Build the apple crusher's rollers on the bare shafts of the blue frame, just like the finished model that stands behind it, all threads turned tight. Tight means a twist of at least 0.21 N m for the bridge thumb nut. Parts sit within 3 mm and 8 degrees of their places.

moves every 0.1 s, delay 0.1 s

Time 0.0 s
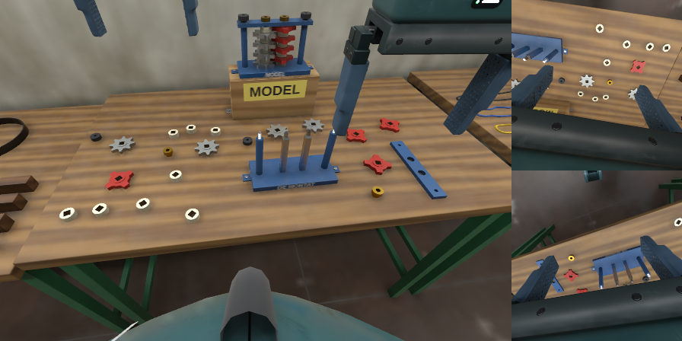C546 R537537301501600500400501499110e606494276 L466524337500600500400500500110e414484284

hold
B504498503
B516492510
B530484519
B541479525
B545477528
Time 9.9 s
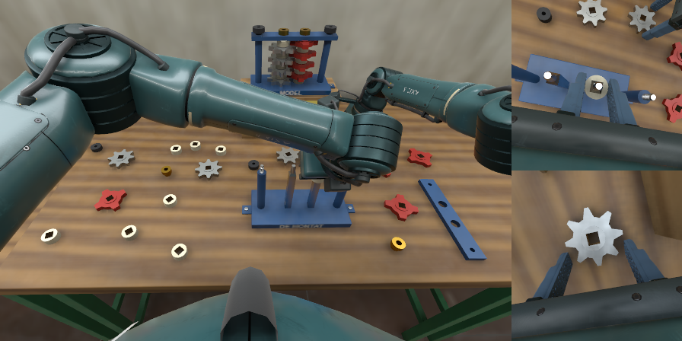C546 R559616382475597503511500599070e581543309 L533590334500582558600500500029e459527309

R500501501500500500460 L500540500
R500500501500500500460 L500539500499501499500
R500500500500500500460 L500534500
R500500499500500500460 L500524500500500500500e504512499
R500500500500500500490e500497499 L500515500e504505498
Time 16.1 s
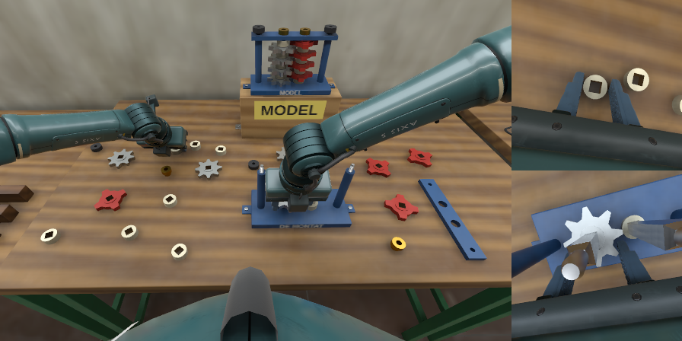C546 R519609328501597526600499500053e580512305 L445616388503582557600499496030e400544300

R500511500 L499500500
hold
hold
hold
R500501500499500500510
R500501500499500500508
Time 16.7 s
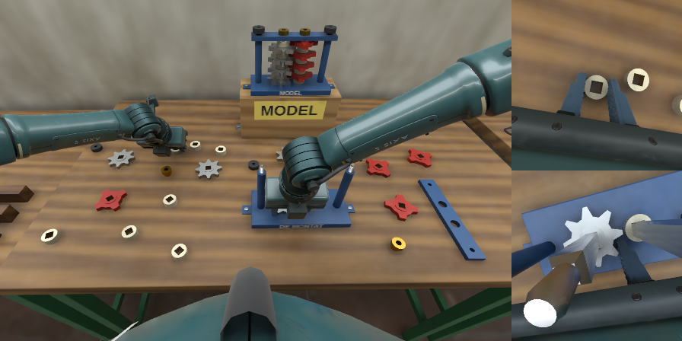C546 R519613328500597526600500500053e579517307 L444616388503582557600499496029e400544300

R500501500500500500500
R500501500
R500499498 L501498500
R500494496 L501495500
R501485492500501500500 L505490497
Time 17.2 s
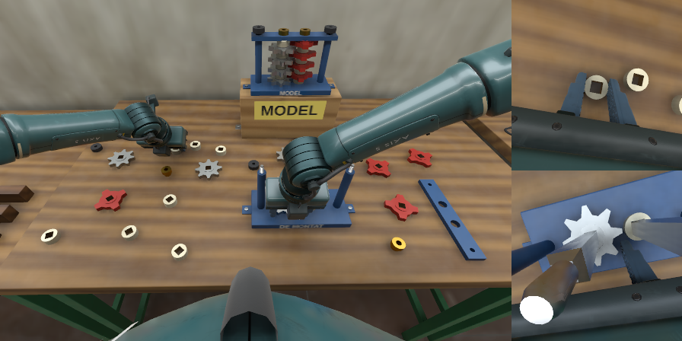C546 R519613327500597526600500500061e579517307 L445615388503582557600499496029e400544300

R503476486500502500500 L510486493
R507466482499504500500 L518482488e499486500
R513457481498508500500 L526479483500499500500
R521451484497511500473e525470474 L532479478
R530449490497513500500e532472467 L537479476
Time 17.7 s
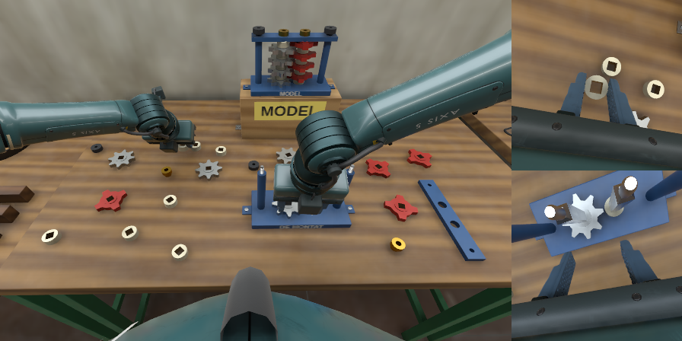C546 R523596319502597524600500491060e586508301 L454607381503582558600499496029e400539300

R536452499496515500500 L539479474
R542458509496517501500 L540479473
R546467519496519501500 L540480473500499500500
R548477527495520501500 L540480474e520488510
R547489535495520501500 L541480474e525485511
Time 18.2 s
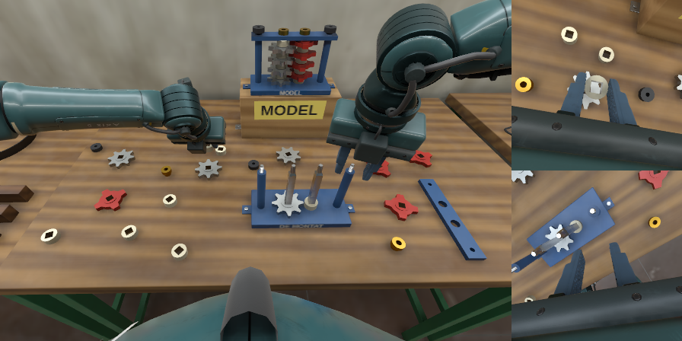C546 R547573324507599515591500458034e607500282 L476594365502581558600499497029e408532304

R545501541496520502500 L541481473499499500500
R541513543497520502500e507521507 L541482473
R537522543497519502500e501523514 L541482473
R531531542498518502500 L541482473
R526539540498517502500 L541483472500499500500
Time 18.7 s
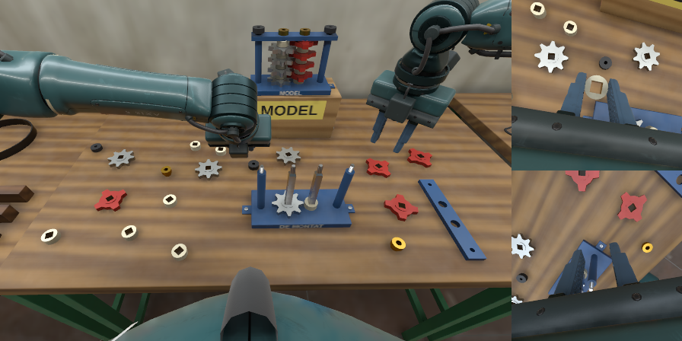C546 R568580347506600506570500429034e609510285 L498584350501582557600500498029e424526309

R521545536499516501500 L539483473
R516550530499514501500 L536486475
R511548522500510501500 L532489479
R506542514500507501500 L526492484
R502533507501504501500 L518495488
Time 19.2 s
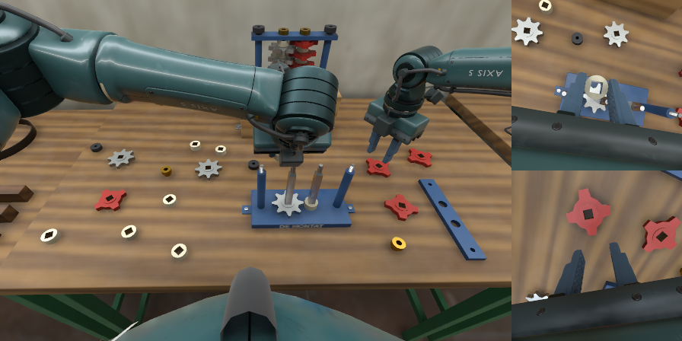C546 R576602360505600502553499415034e604521294 L515577337501582557600500499029e439523311

R500522503501502500500e499517504 L511499492
R500511501 L506501496
R500505500
R500501500
L500500500
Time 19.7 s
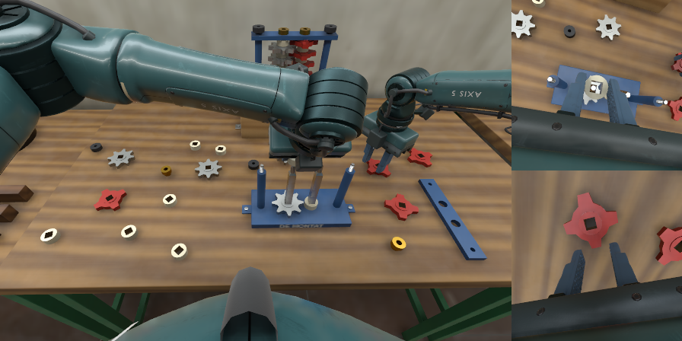C546 R576610361504600502551500414034e603528297 L520576334501582557600500499029e445522311

hold
R500501500 L500503500
R500503500 L499508500
R499506500 L499513500
R499510500 L500514500
R500512500 L500514500
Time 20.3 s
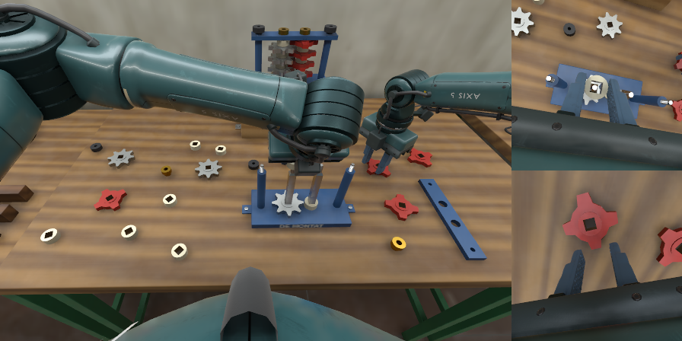C546 R576611361504600502551500414034e603529297 L519579334501582557600500499029e445524311

R500513500 L500515500
R500511500 L500518500e502507501
R500507500 L500523500e503509501
R500504500 L500529500e504513501
L500534500
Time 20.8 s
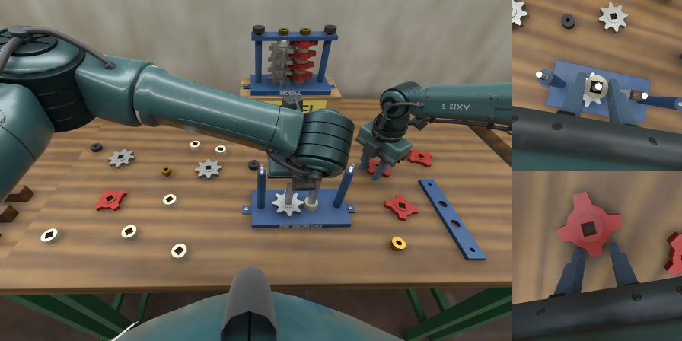C546 R576617361504600502551500414034e602532298 L519589335501582557600500499029e446528311

R499500500500500500466 L500535500
L500532500
R500500500 L500525500
L500517499
L500509499
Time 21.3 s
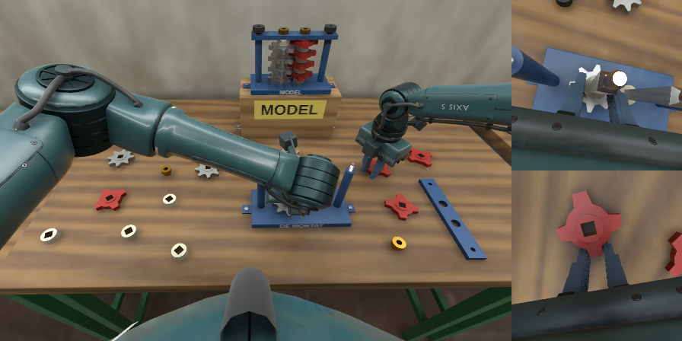C546 R576617361504600502551500414017e602532298 L520606335501582557600499499029e448538312

L500504500
hold
hold
L500501500500500500510
L500501500500500500509
hold
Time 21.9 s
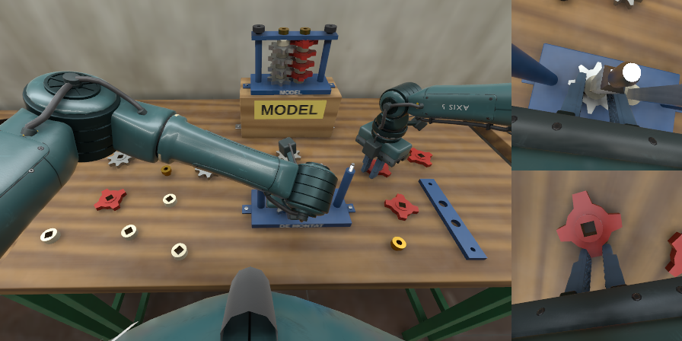C546 R576617361504600502551500414017e602532298 L520608334501582557600499499036e448539312

hold
R500498500 L500498497
R500493499 L500496492
R497485498500499500500 L498494484500499500500
R493476495500497500500 L495491474500497500500
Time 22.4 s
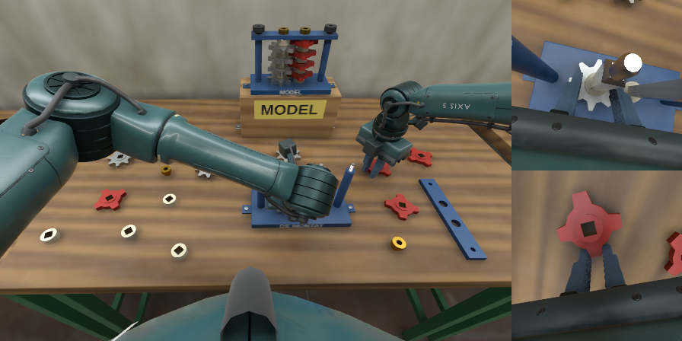C546 R576616361504600502551500414017e602531297 L519608333501582557600499499038e448539312

R489467491500493500500 L487489470500494500509
R484459485500487500500 L476489471500492500500
R478455481500481500500 L461491479500488500500e480494501
R473454478499476500500 L446494489500483500500e469495500
R470456475499472500500e501486496 L437497498500478500500e458497498
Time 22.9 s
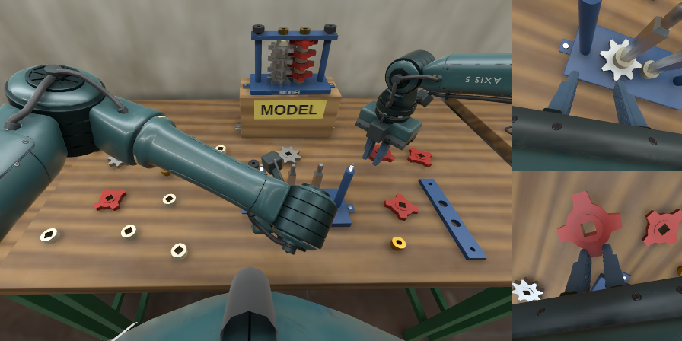C546 R569598355504600504566500425017e606522293 L509602319494582557599499512047e443537312

R468459473499469500500e501481492 L432500506499476500500e453499495
R466463470500469500500e498478493 L432501513499475501500e450499491
R461467467500470500500e495480496 L433503518500475501500e452500487
R460477466499473500500 L436505522500476501500e455499485
R460488466499476500500 L441506527500479500500
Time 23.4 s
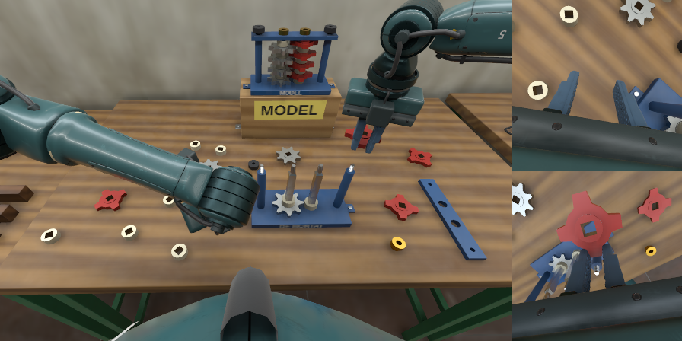C546 R551577340502600505596499471017e606511289 L474602324471582549585499552047e418536308

R463498469499482501500 L450508529500483500500
R471506475500488501500 L462510527500488500500
R480511483500493500500 L475509522500493501500
R489511490 L487508515
R495507496 L496506508
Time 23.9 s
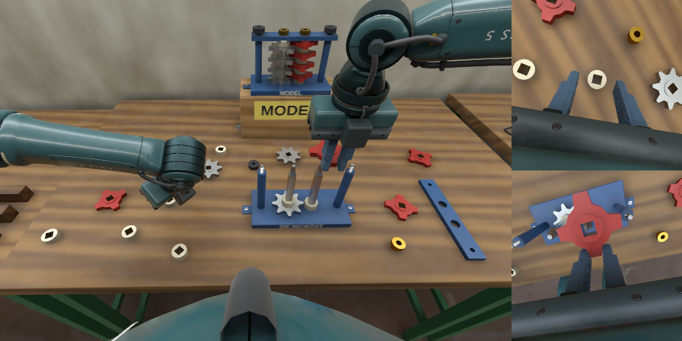C546 R534576325501600505600499501017e600508292 L450607338458582539567499574047e403537302

R498503499 L499503503
hold
R500500500
hold
R501503500 L501501500
R500509500 L500503500
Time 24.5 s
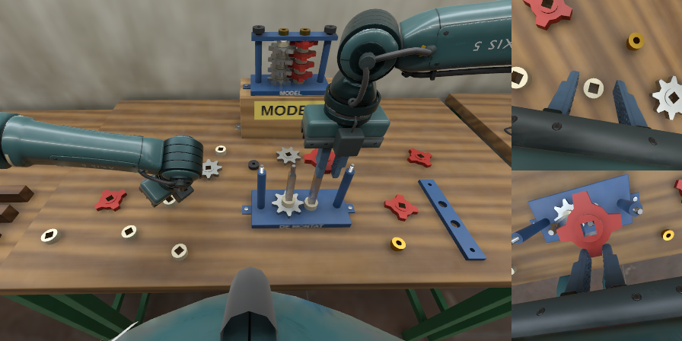C546 R532578324501600505600499501017e600509293 L449609341458582539567499574047e403538302

R500513500 L500506500500501500500
R500514500 L500510500500503500500
R500514500 L500512500500503500500
R500514500 L500513500
R500517500 L500511500
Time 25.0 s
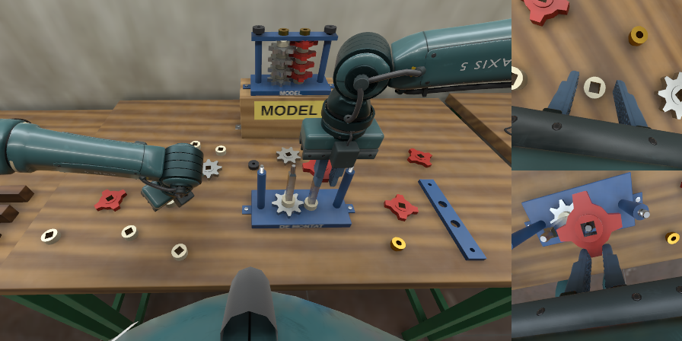C546 R532586324501600505600499501017e599512295 L449613341459582540569499572047e403541302

R500524500 L500508500
R500529500e496511506 L500504500
R500533500e496512507 Le500497502
R500534501e496514507 L500500500500501500460
R500532500 L501499500500501500460
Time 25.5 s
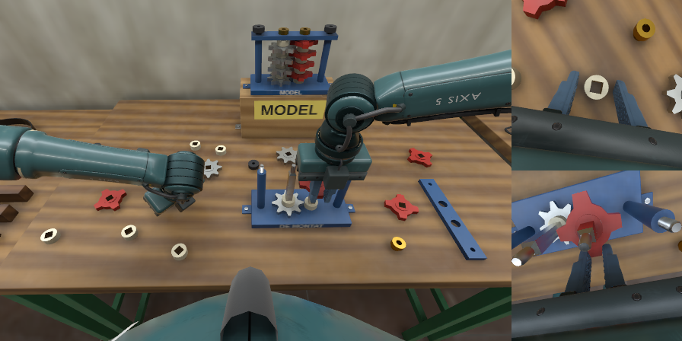C546 R532598324501600504600499501017e598517298 L449616340459582540569499572047e404541302

R500525500 L500500500500500500460
R500517500 L500499500500499500467
R500509500
R500503500 L500500500
hold
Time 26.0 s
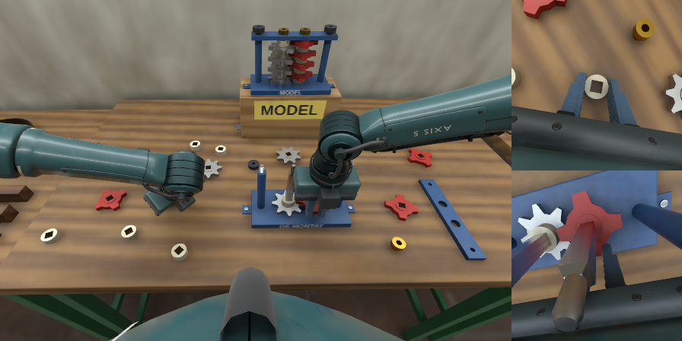C546 R532610324500600505600500501017e596523301 L449616340459582540569499572029e404541302

hold
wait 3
R500501500500500500511
hold
hold
hold
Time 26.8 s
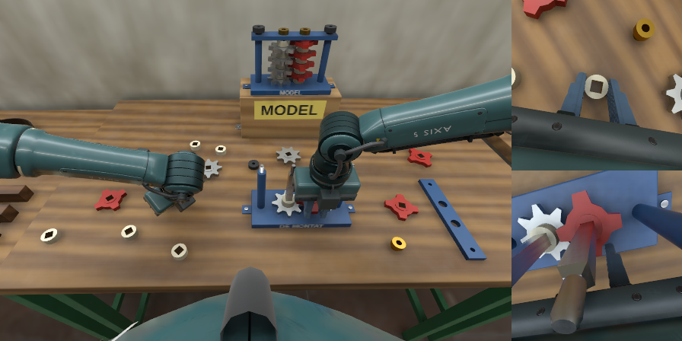C546 R532610324500600505600500501027e596523300 L449616340459582540569499572029e404541302

R500497500 L501497500
R500493500 L501492499
R503485499 L506485495500501500500
R509477496 L513477490500503500500
R520472494502500501500 L523469486500505500500
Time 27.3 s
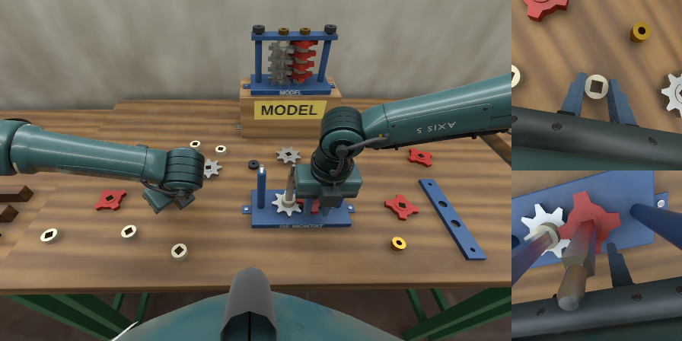C546 R533607324501600505600499501027e597522299 L450612340459582540570499572029e404539302

R533470493504500500500 L532462483500508500500
R545472495505500500500e540489461 L540460481500512500500e520478508
R552476499506500500500 L546460481500515500500
R556483505507500500500 L550462484499516500500
R558490510507500499500 L552465487499518500500e534478509
